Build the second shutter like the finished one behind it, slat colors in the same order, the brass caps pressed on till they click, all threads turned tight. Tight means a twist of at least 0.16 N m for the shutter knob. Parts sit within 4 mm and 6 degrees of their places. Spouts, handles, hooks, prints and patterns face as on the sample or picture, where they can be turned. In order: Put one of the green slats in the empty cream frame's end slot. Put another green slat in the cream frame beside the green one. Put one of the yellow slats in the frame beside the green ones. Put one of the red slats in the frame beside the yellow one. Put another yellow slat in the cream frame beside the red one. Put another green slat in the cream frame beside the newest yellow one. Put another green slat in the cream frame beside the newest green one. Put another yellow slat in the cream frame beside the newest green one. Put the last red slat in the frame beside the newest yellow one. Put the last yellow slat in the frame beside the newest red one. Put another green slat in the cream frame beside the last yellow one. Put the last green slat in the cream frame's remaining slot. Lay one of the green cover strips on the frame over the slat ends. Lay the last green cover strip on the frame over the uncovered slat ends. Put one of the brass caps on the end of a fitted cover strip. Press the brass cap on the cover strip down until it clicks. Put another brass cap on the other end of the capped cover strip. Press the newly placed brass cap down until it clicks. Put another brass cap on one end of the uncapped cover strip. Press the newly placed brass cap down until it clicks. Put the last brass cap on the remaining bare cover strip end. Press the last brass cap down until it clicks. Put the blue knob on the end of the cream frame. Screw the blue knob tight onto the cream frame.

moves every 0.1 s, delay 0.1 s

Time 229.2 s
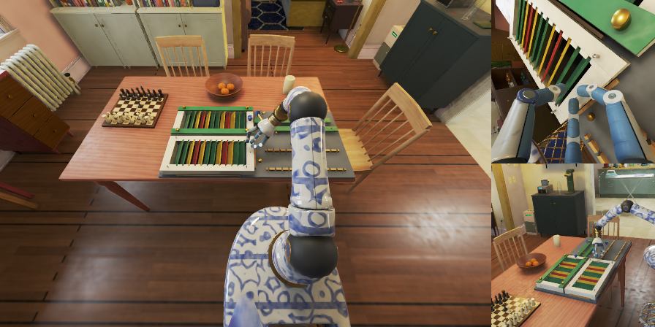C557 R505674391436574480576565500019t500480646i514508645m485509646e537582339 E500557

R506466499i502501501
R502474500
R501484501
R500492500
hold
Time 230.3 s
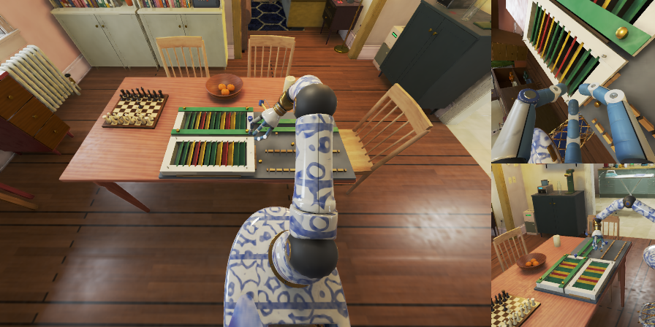C557 R508660391436574480576566500022t500481647i516510647m484510646e538573334 E500557

B528511500
B533513500
B537515500
B539516500
B540517500
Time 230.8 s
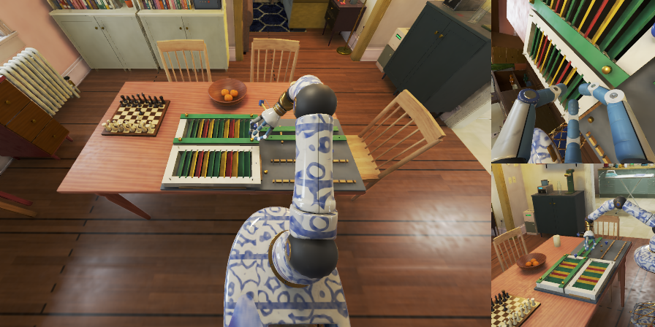C557 R508661391436574480576566500022t500481647i516510647m484510646e539573332 E500557

B539516499
B536515499
B532513500
B527511500
B521509500
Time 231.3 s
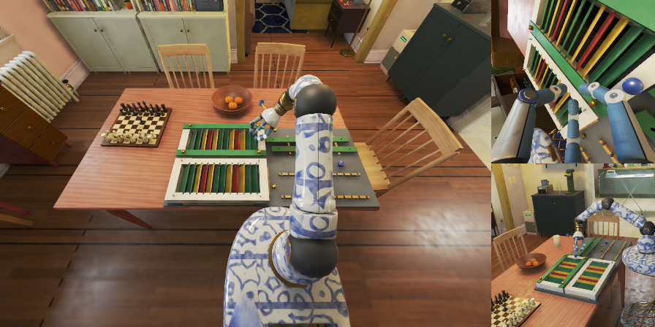C558 R508661391436574480576565500022t500481647i516510647m484510646e538573333 E500557

B514506500
B507503500
hold
hold
hold
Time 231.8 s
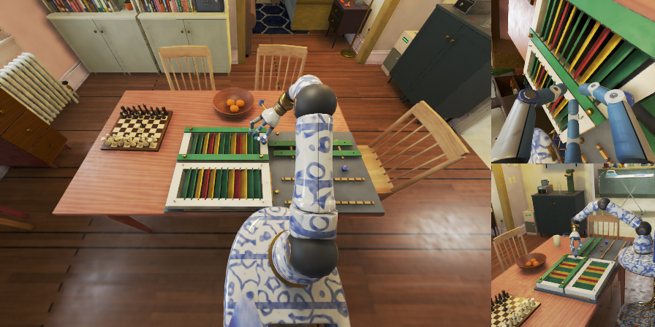C557 R508661391436574480576566500022t500481647i516510647m484510646e538573334 E500557

hold
R506500500501497499500t500498500i502501500m498501500
R513501500503494498500t500493500i507504500m493503500
R521502499505490497500t500488500i511506500m488506500
R527503499507486497500t500484500i515508500m485508500
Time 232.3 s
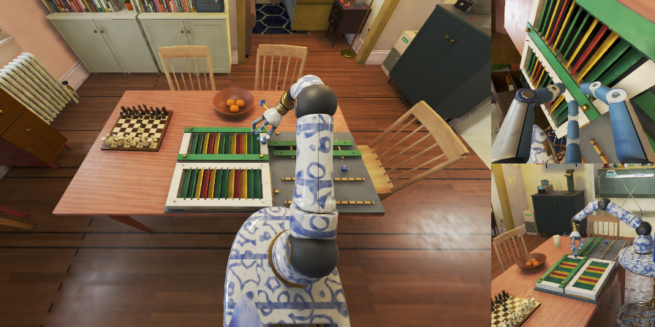C557 R512661391439576478577564506030t500476647i520512646m480512646e538574335 E500557

R530504499507485496500t500488500
R531503500507485496500i507504500
R531503499508484495500
R531503499508484495500
R531503499507484496500
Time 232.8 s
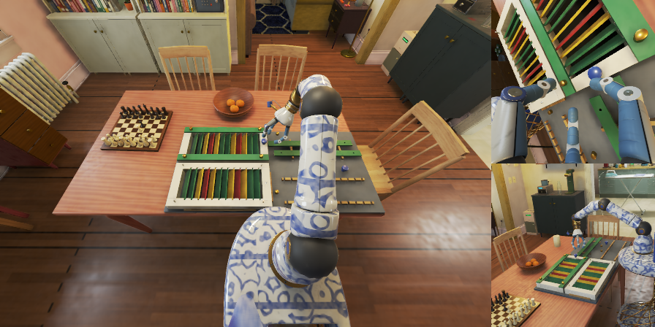C557 R528663391452584474575555537060t500462647i533519647m467519646e542576335 E500557

R531504499507485496500
R530504499508485495500
R530503498508484495500
R530503498507484495500
R530504499507485496500
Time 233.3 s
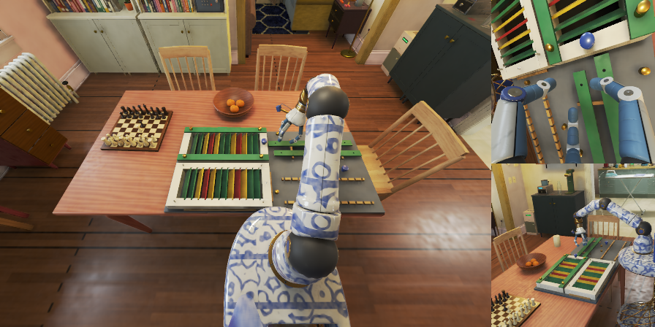C557 R546665390467591474564542565060t500462647i533519647m467519646e546575335 E500557

R530503499508485496500
R531503499508485495500
R531503499508484495500
R531504498508484495500
R531504498508485495500
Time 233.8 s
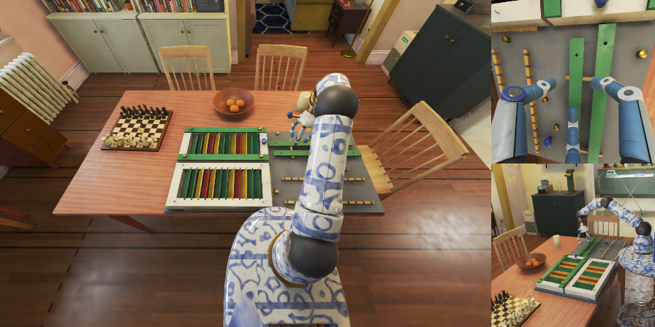C557 R563668390481596480544526586060t500462647i533519647m467519646e550573333 E500557

R530503498507485495500
R531503499507485496500
R531504498507485496500
R530505498508485495500
R529507498508485495500
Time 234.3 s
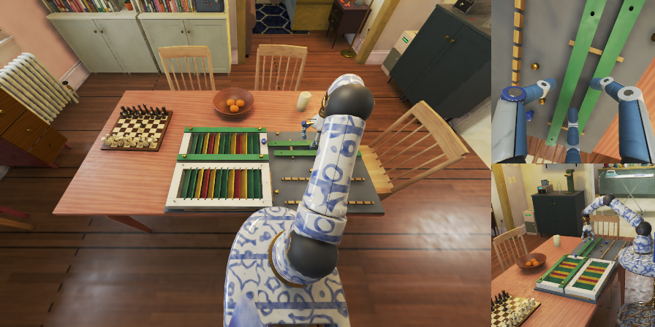C557 R580670389493599490519511598060t500462647i533519647m467519646e555570330 E500557

R527515498507486496500
R523522499505489497500
R513522499503494498500
R505515500502498499500
R501507500
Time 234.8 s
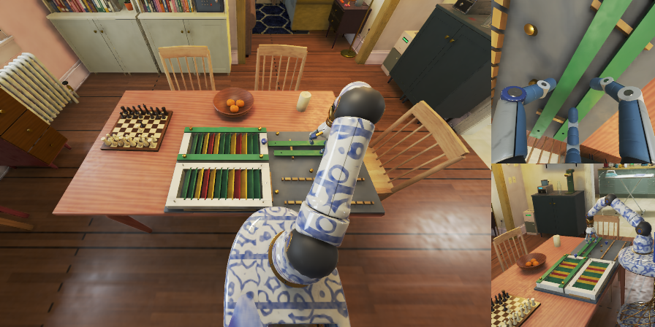C558 R591679389499600499500501600060t500462647i533519647m467519646e561571329 E500557

R500502500
hold
hold
R501506499
R501513499500500499500
R501517499
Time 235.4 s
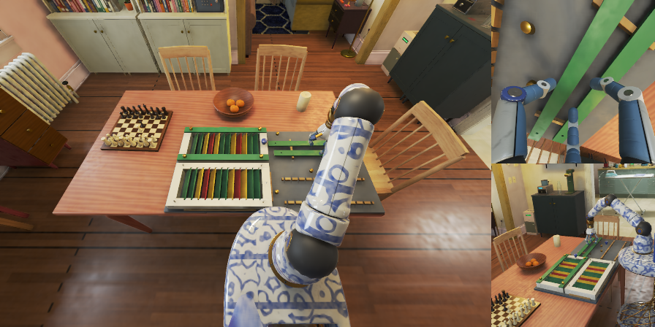C557 R592681389499600500500500600060t500462647i533519647m467519646e561573329 E500557

R501518499
R501516499
R500512500
R499507500
R500502500
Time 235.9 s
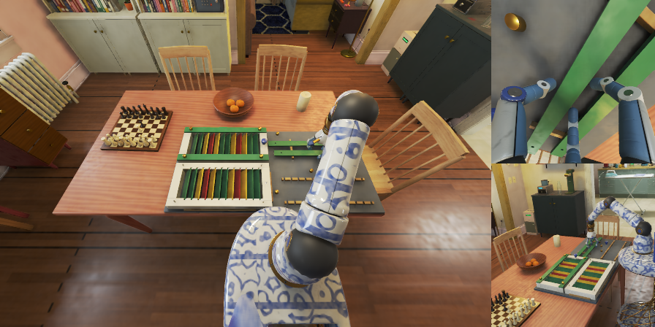C557 R592690388500600500500500600060t500462647i533519647m467519646e562577332 E500557

hold
hold
Rt500503500i498499500m502499500
Rt500505500i496498500m504498500
Rt500505500i496498500
Rt500505500i496498500m504498500
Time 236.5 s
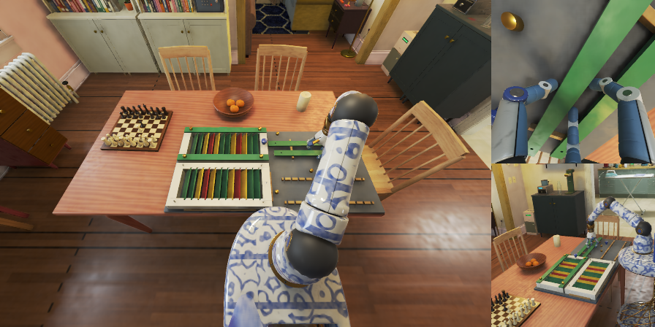C557 R592691388500600500500500600054t500466647i531518647m469518646e562578332 E500557

Rt500505500i496497500m504498500
Rt500501500i496497500
Ri500499500m504497500
hold
Rm504497500
Ri501500500m504497500
Rm504497500
Rm505496500
Rt500503499i498499499m502498499
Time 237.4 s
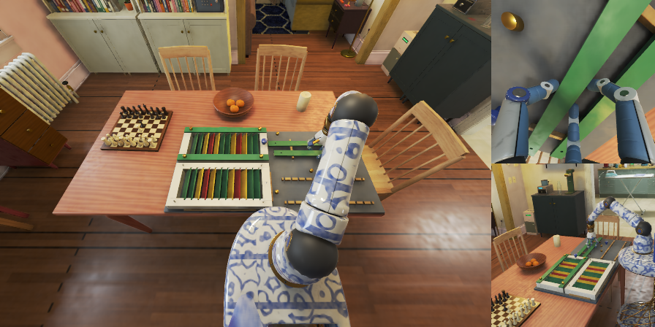C557 R592691388500600500500500600046t500467647i529516647m477515647e562578332 E500557

Rt500507498i493496498m505495497
R500499500t500508498i492496498m506495497
R500493500
R500485500i497497499m505494498
R500474500i499496499
R499465499
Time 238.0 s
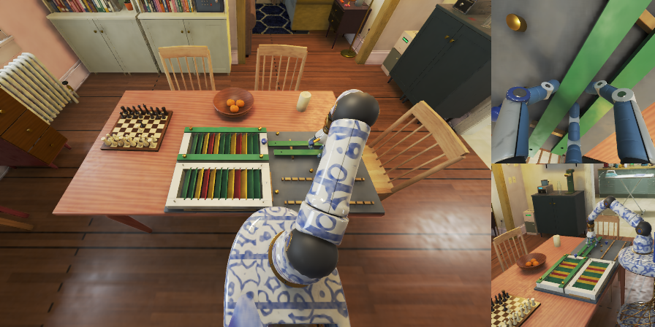C557 R592688388500600500500500600041t500468647i523515646m479515646e562576331 E500557

R493461496
R484463491m502493498
R470477484
R459492477
R454498474i500496499
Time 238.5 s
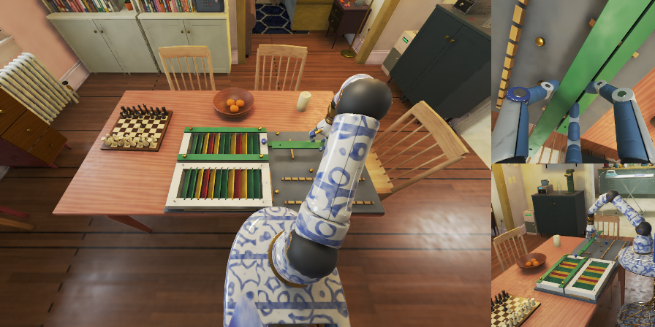C557 R585671385500600500500500600041t500467647i523514646m479514646e556562323 E500557

R453499473
R453500473
R453500474
R453499474
R454499473i496498499m505496498
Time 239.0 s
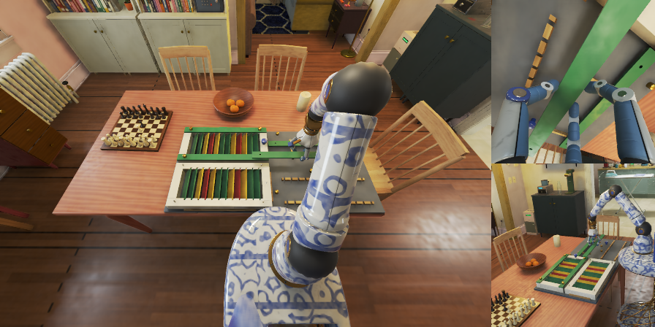C557 R560670370501600500500500600041t500467647i524514645m479514646e543551314 E500557

R454500473
R453500474
R454499474
R454499474
R454499474
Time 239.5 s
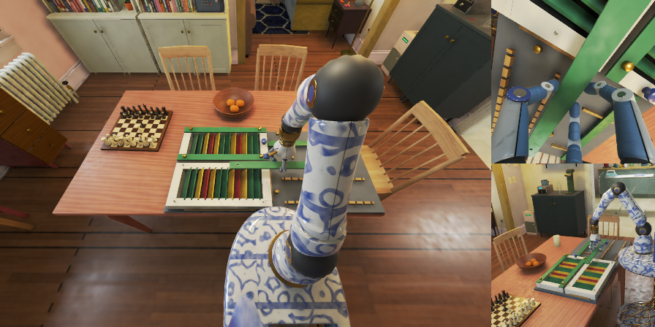C557 R534670356501600500500500600039t500468647i522515645m480515646e532544305 E500557

R454500474
R454500474
R453499474500500501500
R454499474
R454500474
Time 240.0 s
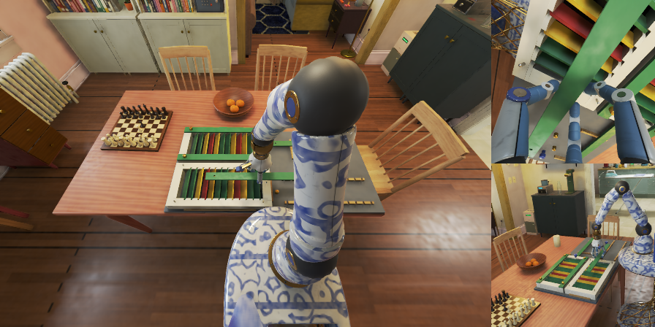C557 R509670341500600500501500600039t500468647i522515645m480515646e522541296 E500557

R454500474
R453500474
R453499474
R455500475
R460505477
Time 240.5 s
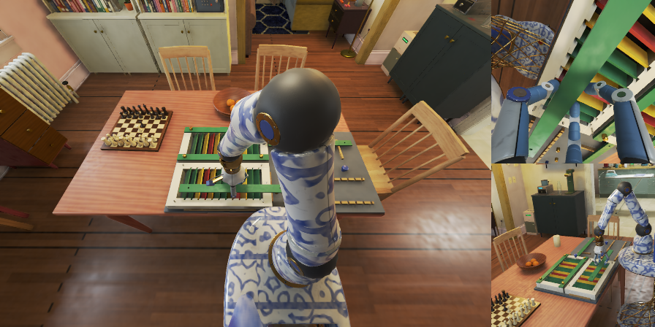C557 R483670327500600500501500600039t500468647i522515645m481515646e512541290 E500557

R467510481
R480513489
R492513495
R499508499
hold
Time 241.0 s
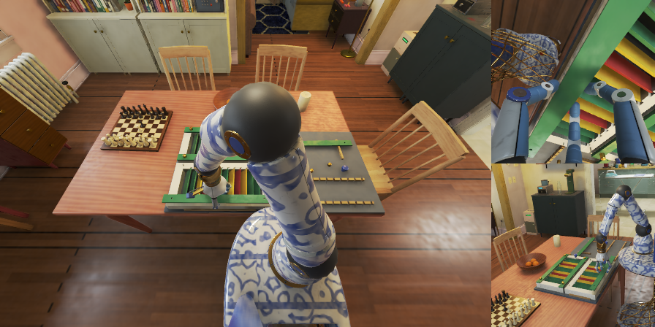C557 R469676318500600500501500600039t500468647i522515645m481515646e502544290 E500557

hold
hold
R500504501499499501500e496503502
R500508502498499501500e495505507
R500507501
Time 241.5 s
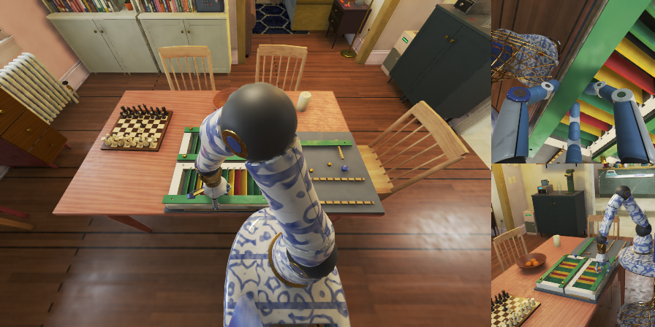C557 R469677319499600499500501600039t500468647i522515645m481515646e501545290 E500557

R501505501
R500504500
R500504500
hold
hold
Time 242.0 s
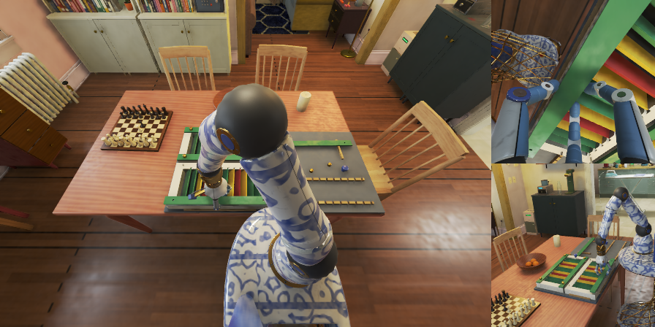C557 R469680319499600498500502600039t500468647i522515645m481514646e499547293 E500557

hold
R500502500
R500505500
R500505500
R500504500
hold
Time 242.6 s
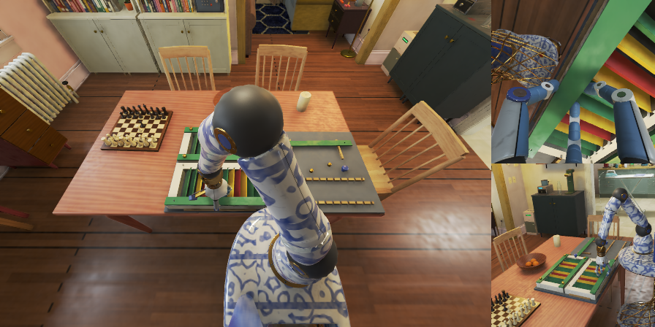C557 R469682319499600498500502600039t500468647i522515645m481514646e498548294 E500557

hold
hold
Rt500503499i499498500m502497499
R500499500t500501500i499500500m501500500
Rt500499500i501501500m499500500
R500498500t500498500i502501500m498501500
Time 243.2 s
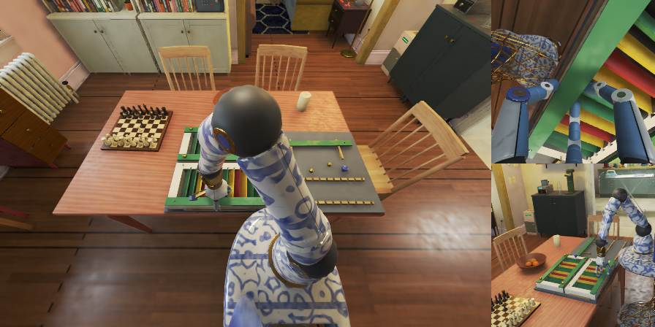C557 R469683319499600498500502600040t500467647i522515646m481515646e498548294 E500557

Rt500498500i503501500m497501500
R500498500t500497500i503501500m497501500
R500493500t500494499i508503500m489504500
R501486501t500497500i508503501
R504476503t500499500m491503501
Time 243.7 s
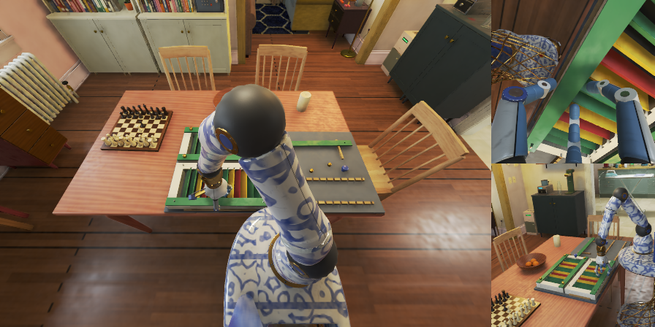C557 R469680319499600498500502600053t500461647i528518646m473518646e499547293 E500557

R509469506t500501500i504501501
R522476515
R534488525m499500500
R540496531
R542499531
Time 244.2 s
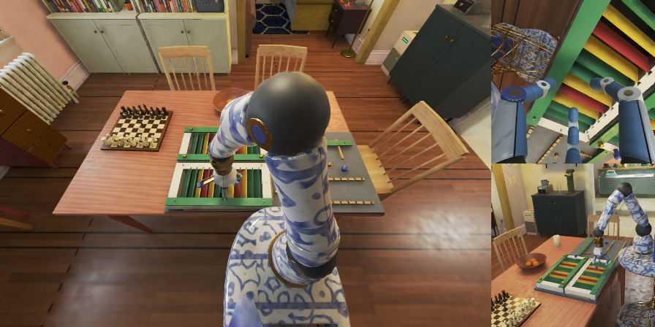C557 R480669327498600498500502600060t500462647i533519647m467520647e510541290 E500557

R542501530
R542501531
R542501531
R541501531
R542501531501500499500
